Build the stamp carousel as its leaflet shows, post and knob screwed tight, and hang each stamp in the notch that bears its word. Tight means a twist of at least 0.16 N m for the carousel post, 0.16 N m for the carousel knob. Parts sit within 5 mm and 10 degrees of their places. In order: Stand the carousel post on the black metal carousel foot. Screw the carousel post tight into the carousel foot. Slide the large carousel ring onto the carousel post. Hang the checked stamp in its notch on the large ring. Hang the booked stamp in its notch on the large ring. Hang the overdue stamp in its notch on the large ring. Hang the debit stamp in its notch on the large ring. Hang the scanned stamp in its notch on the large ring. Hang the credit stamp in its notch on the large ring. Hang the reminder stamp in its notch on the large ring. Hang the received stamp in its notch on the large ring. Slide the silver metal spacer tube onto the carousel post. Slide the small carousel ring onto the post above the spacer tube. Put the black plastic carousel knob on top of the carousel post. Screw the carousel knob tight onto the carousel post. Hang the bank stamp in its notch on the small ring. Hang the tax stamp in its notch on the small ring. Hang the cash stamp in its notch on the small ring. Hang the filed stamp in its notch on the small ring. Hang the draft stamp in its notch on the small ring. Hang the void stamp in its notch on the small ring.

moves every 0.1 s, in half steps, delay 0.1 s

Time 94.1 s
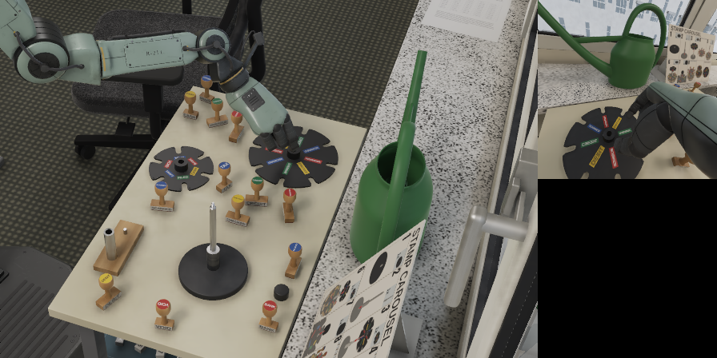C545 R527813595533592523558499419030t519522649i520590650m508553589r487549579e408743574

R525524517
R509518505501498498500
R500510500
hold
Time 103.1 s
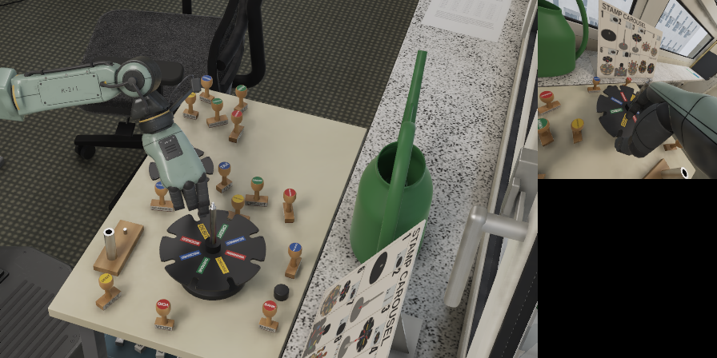C545 R484800537512599505538500407027t519524649i519588650m508552589r487549579e376754558

R571514558492516519500
R567510545495512516500
R559508528500506510500
R540510514502502504500
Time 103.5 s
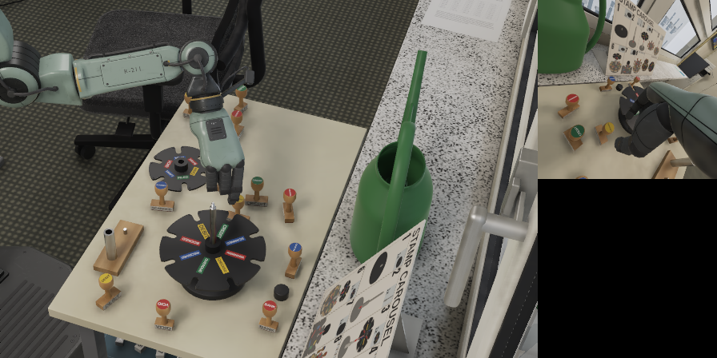C545 R498803547500600500529500404027t519524649i519588650m508552590r487549579e400748562

R518514504
R503512500
R500504500
hold
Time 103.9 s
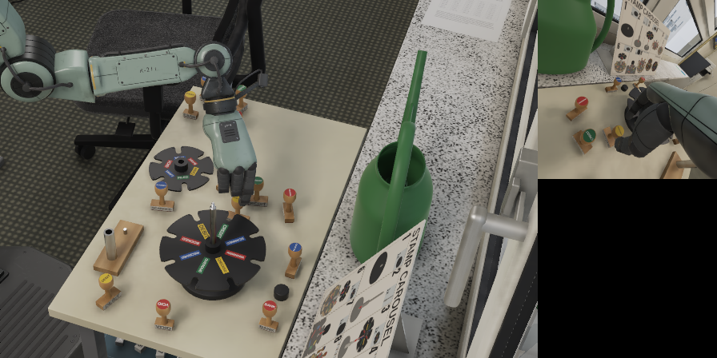C545 R500805547500600500529500404027t519524649i519588650m508552590r487549579e402747563

hold
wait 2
R500510500t500505500i500498501
R500520500t500508500i500494501
R501528498500502500500t500510500i501491500
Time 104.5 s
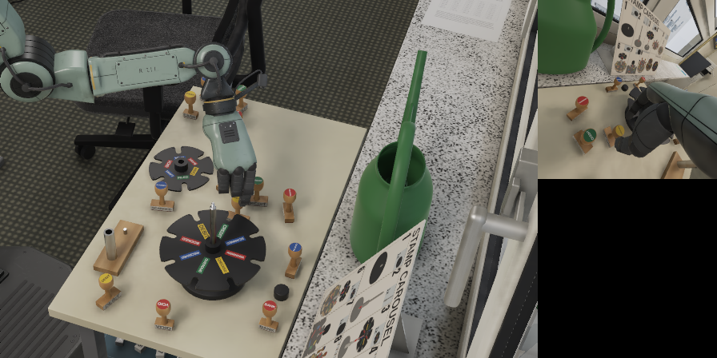C545 R500807547500600500529500404024t519527649i519587650m508552590r487549579e402747563

R501532498t500511500i501489500
R498526499t500510500i501489500
R500516500t500504500i500494500
Rt501502499i501496499
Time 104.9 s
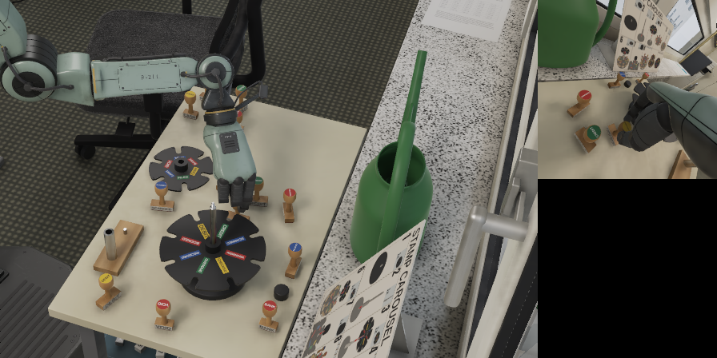C545 R501813547500600500528500404009t519537650i520577651m508552590r487549579e403746563

R497502500t501506497i501493497m500500497r500500498
R497490500t501511497i502490497m500499496r500500496
R500474500
R500446500498496499500t501511497m500500496r500500497
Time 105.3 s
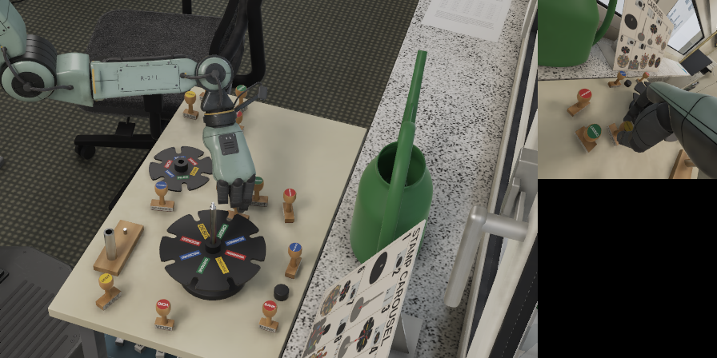C545 R500812547500600500528500404008t519537649i521576650m508552587r487549576e402747563

R500422497498492499500m500500496r500500497
R501410486499486502500i501490497m500500496r500500497
R505410471500478503500m500500496r500501497
R511420450502474501500t501509498m500500496r500501497
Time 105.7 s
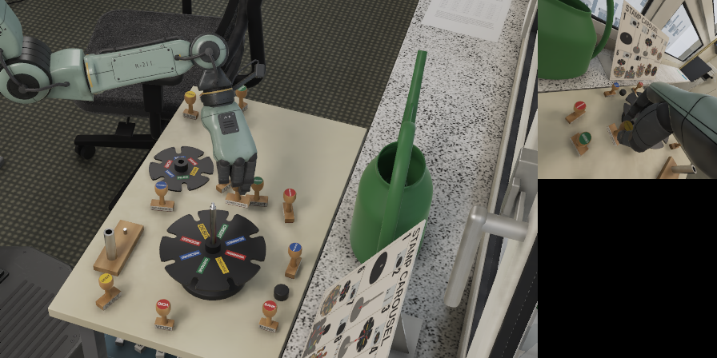C545 R500794545500600499537499407008t520537649i521576650m508552582r487549573e400748561

R517434430500474500500
R523450416500472500500m500501497r500501497
R523466409500472500500
R524482404498474499500
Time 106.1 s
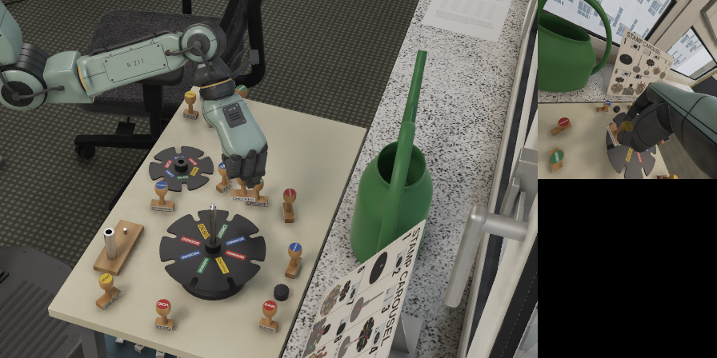C545 R505781529500600500556500417009t519536649i521576650m508553578r487550569e402747554

R524494402498474499500t501511497m500501498r500501499
R524504402498474499500
R519512401498472499500
R511524405500472497500
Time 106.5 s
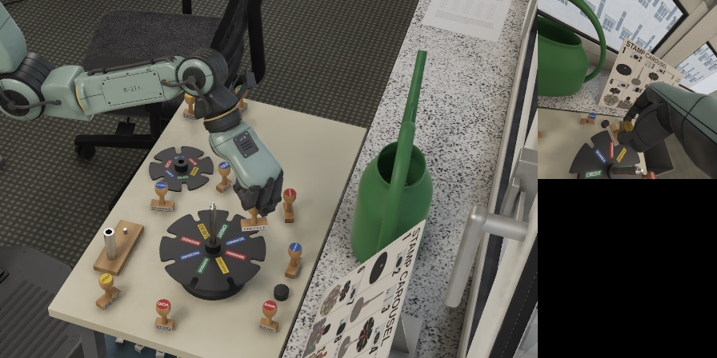C545 R510780507499600500572500430009t519537649i521576650m508554575r487551568e405745545

R502536410500474497500
R488556425501476498500
R474570442501478498500
R465576467498484499500
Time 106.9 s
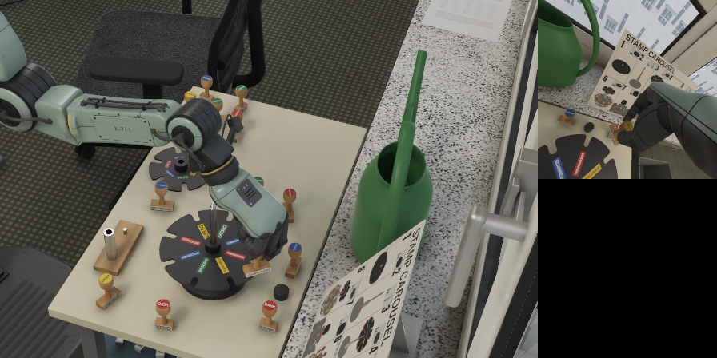C545 R509790488499600500584501447009t519537649i521576650m508554575r487551568e403744537

R463570489498492499500
R470552499
R482530504
R492514504
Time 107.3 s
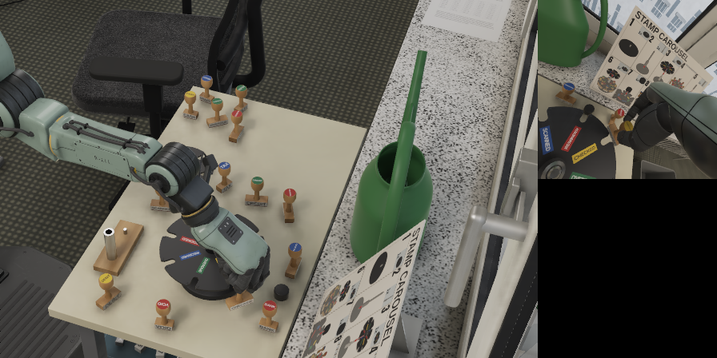C545 R502803485500600500588500452009t519537649i521576650m508554575r487551568e398747538

hold
hold
hold
hold
R497500510
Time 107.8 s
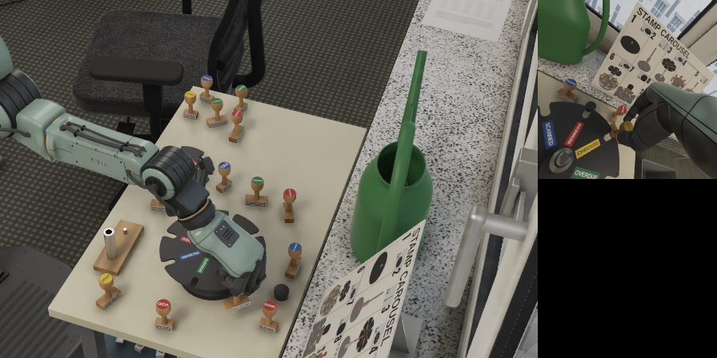C545 R501804486500600500587500451009t519537649i521576650m508554575r487551568e397747538

R494502521
R489504527
R487504530
R489504527
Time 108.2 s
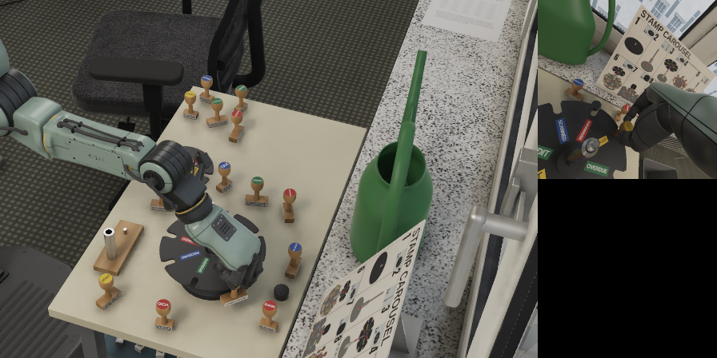C545 R499805491500600500587500451009t519537649i521576650m508554575r487551568e394749541

R490504523
R493508515
R497510508
hold
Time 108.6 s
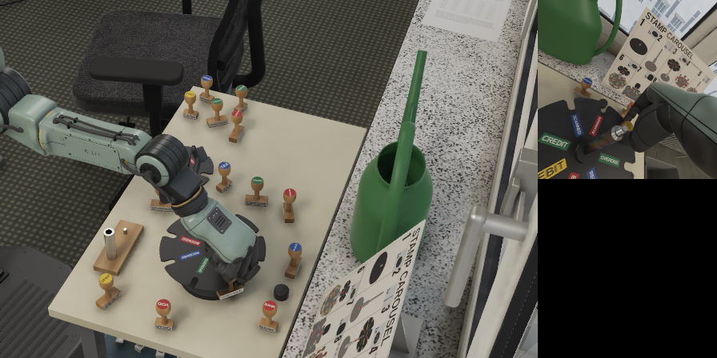C545 R498806495500600500587500451009t519537649i521576650m508554575r487551568e392750543

R500502500
hold
hold
Rt502507498i501493498
R498500499500498500500t500502499i500497499
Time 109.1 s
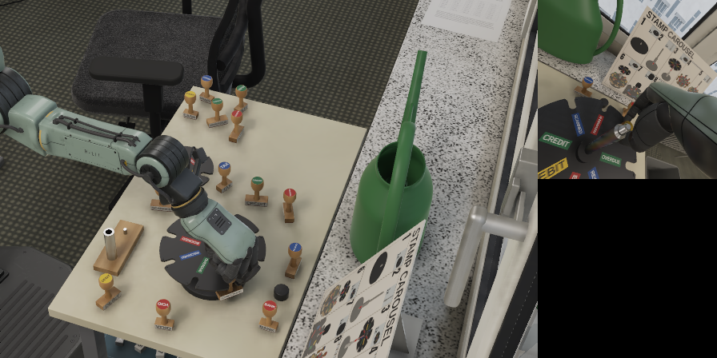C545 R498806495500600500587500451009t519537649i521576650m508554575r487551568e392750543

Rt500499500i500501500
R500496500
R502482501i500501500
R502470501t500499500i500501500
